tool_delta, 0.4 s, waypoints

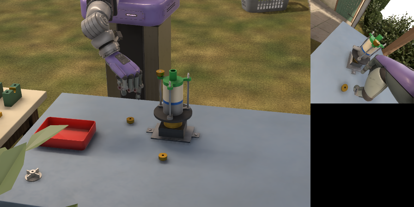R -86 650 1289, 0 100 -1, 82 -1 -57, 19, tips 15 21 122, 16 74 122, 6 36 87, -8 31 79, -18 32 70. Base. Camera 1561, -1 47 88, 100 2 0

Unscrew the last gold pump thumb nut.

R493525444500500533499t500500500i500500500m500500500r500500500l500500501 B500500500
